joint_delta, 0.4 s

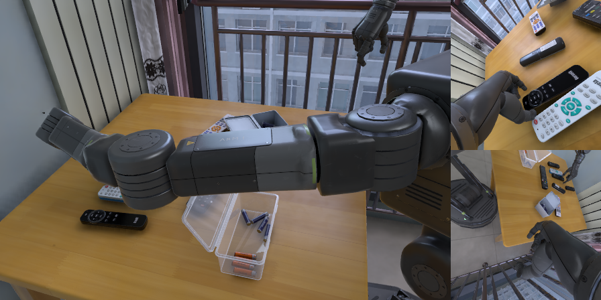R joints 123 61 -99 102 119 -84 -49, 449 -270 188, 0 -26 -97, 1 97 -26, 41, tips 15 8 117, 15 85 118, 6 43 74, -10 40 66, -21 39 59. L joints 90 59 -88 46 127 -69 -75, 586 486 20, 0 0 -100, -60 80 0, 33, tips 15 -14 124, 15 -80 126, 6 -43 74, -10 -40 66, -22 -39 59. Torso joints 173. Base. Camera -166 596 573, 71 -41 -58, -53 -85 -5

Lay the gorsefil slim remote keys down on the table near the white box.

Rt500500500m500500500r500500500l500500500 L500500500500500500500489t500492500i500510500m500499499r500500500l500500500 B500500500
